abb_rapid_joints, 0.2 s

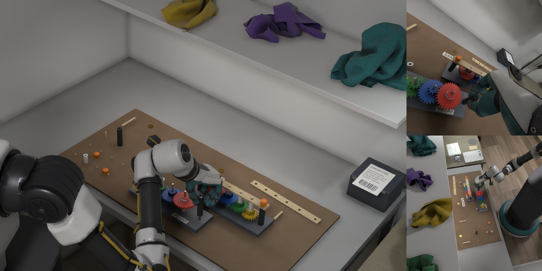R joints 7 30 118 4 -94 48, 436 -407 97, 0 0 -100, 75 -66 0, 8, tips 15 35 124, 21 57 126, 4 59 125, -13 52 122, -27 54 110. Torso joints 308. Base. Camera -853 -563 1263, 80 10 -60, 16 -99 5
MoveAbsJ [6.6,30.1,117.9,3.5,-93.8,48.3], vmax, fine, tool0;
g_MoveTo 7.9;
Set_thumb [14.7,35.0,124.3];
Set_index [21.4,57.2,125.8];
Set_middle [3.5,58.6,125.2];
Set_ring [-12.7,52.0,121.7];
Set_little [-27.5,53.7,109.6];
Set_torso [307.6];
Set_base [0.0,0.0,0.0];

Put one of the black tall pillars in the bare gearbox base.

MoveAbsJ [5.4,29.2,116.5,2.4,-91.4,48.3], vmax, fine, tool0;
g_MoveTo 0.0;
Set_thumb [15.1,39.3,123.2];
Set_index [21.2,54.1,124.8];
Set_middle [3.9,55.6,124.1];
Set_ring [-12.7,51.9,121.7];
Set_little [-27.4,53.7,109.6];
